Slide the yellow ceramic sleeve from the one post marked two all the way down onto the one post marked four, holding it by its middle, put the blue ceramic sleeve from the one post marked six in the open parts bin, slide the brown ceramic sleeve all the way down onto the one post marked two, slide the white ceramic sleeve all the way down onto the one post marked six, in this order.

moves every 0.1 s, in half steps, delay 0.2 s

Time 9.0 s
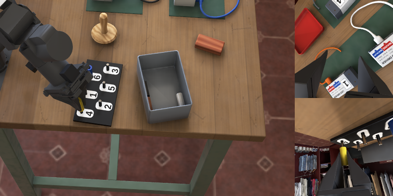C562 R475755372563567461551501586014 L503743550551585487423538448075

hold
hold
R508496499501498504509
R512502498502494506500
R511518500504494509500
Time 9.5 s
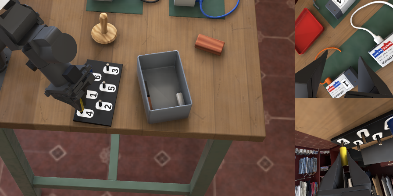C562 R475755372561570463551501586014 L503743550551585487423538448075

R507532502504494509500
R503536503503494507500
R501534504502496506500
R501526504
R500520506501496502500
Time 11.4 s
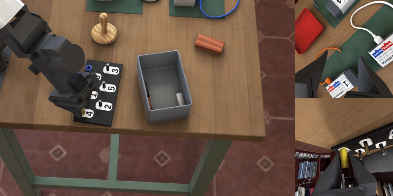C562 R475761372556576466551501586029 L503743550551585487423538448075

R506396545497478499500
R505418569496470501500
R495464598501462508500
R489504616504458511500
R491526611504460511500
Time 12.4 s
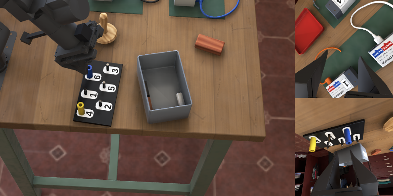C562 R477749397563577489517501599029 L503743550551585487423538448075

hold
R504502499499502496500
R502504499
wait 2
R508520505503498497500
R514536508506496498500
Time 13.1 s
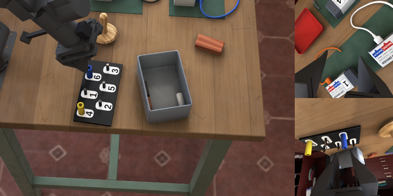C562 R477750398564577489515501599029 L503743550551585487423538448075

R514550510506496500500
R512558510508498503500
R508552510505498502500
R507540508504498500500
R507526506
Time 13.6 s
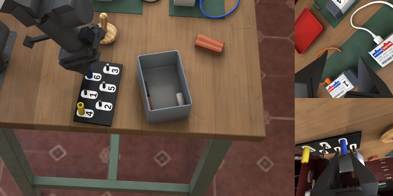C562 R478757399562578492514500599029 L503743550551585487423538448075

hold
hold
R502510506
hold
R498512505503498501494
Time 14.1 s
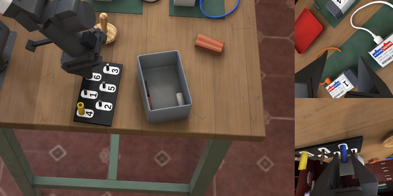C562 R479759399563577492514499599029 L503743550551585487423538448075

hold
R498512505503498503494
hold
R498512505503498501494
hold
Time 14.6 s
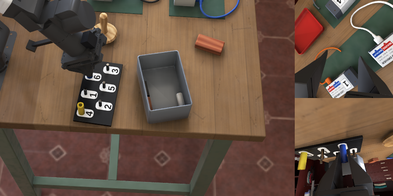C562 R479759399563578492514499599017 L503743550551585487423538448075

R498510505503498501495
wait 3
R498480505501496502500
R498454505500492500500
R507438502498488501500
R519428499499484498500
R543434494499476498500
R571442490499468498500
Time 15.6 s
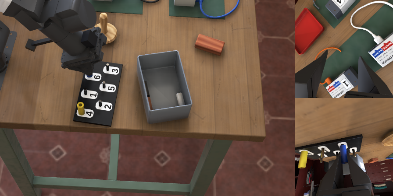C562 R479755398562578492512500599014 L503743550551585487423538448075

R603444484500460500500
R622446483499454503500
R630446482498454501500
R633444483499456498500
R621452486499462496500
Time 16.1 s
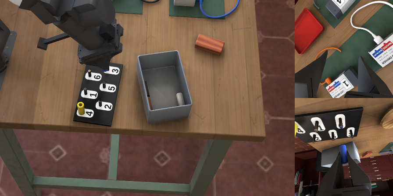C562 R494746395562579501497501600014 L503743550551585487423538448075

R604462486499468496500
R575480489499476496500
R550494491499482496500
R528502494
R516502496501492497500
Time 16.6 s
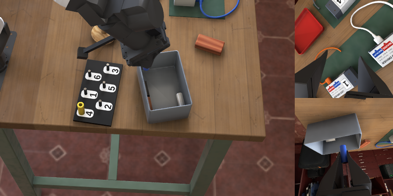C562 R515738392564576511480503598014 L503743550551585487423538448075

hold
hold
hold
R524520506500494496500
R534546515500490494500
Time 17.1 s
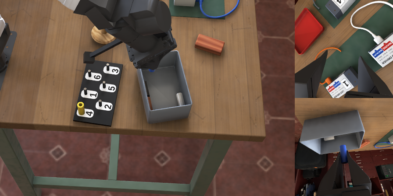C562 R516739392563577513476503597014 L503743550551585487423538448075

R539570519502492495500
R539588519504496499500
R531598520503498503500
R531592514501500504500
R530574510
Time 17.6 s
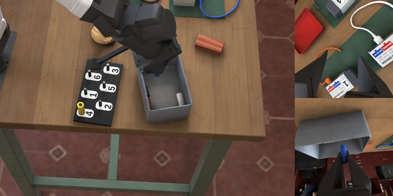C562 R520749394563577515474502597014 L503743550551585487423538448075

R526560507
R520550507
R515542507500504500500
R511538506
R509536507501502502500
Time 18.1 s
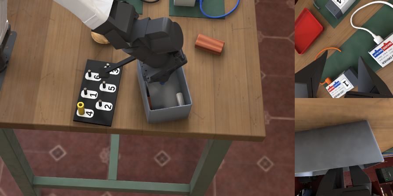C562 R524758395562577515474502597014 L503743550551585487423538448075

R504532505
R500528506
hold
hold
R496522506500502504513
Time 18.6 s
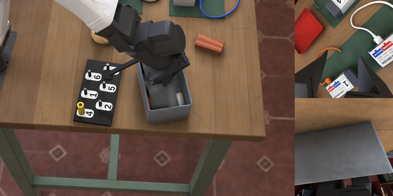C562 R525760395563576515474502597014 L503743550551585487423538448075

hold
hold
hold
hold
hold
hold
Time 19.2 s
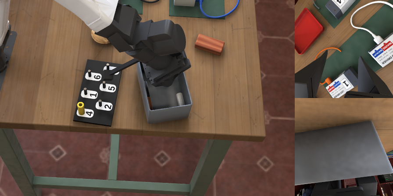C562 R525760395563576515475503597027 L503743550551585487423538448075

hold
R482480498501498502500
R469440492500496500500
R455414487
R449390485499500496495
R457386476499508492500
R466402472498518494500
R476434481500526500500
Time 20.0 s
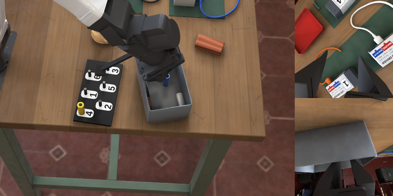C562 R520750393563576514475503597022 L503743550551585487423538448075

R481462490500536506500
R485490493501546515500
R489506494500554517500
R495504493498558518500
R500504489498562516500
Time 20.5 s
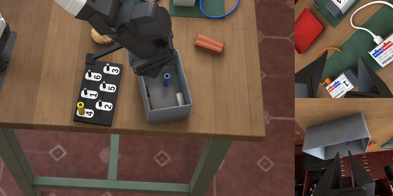C562 R516745391562578504491503600022 L503743550551585487423538448075

R499506485498566516500
R495508482498568516500
R492508484498568516500
R492506486498568516500
R492504486498566516500
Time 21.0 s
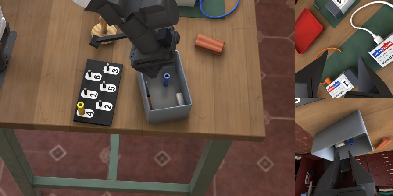C562 R516745390554582484522504597022 L503743550551585487423538448075

R492506486498566516500
R491506486496566517500
R489508487496566517500
R488508490496566517500
R486508490496566517500
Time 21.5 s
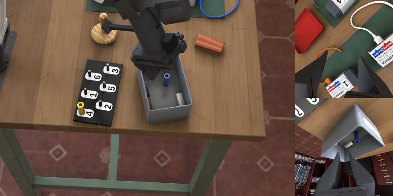C562 R516746388540586468553507585022 L503743550551585487423538448075

R485506489494566517500
R483506489494566517500
R483506489495564519500
R480508488495564519500
R479508484495566519500
